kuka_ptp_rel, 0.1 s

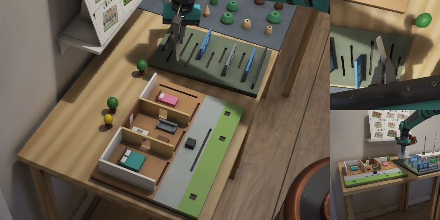R joints 28 15 93 1 71 56, 715 -343 854, 2 1 -100, 99 10 2, 5. Camera 702 810 1830, 2 -66 -75, -99 -9 5

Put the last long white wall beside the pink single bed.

PTP_REL {A1 -1.13, A2 -0.95, A3 1.18, A4 0.04, A5 0.33, A6 -6.01}
GRIP(0.2)
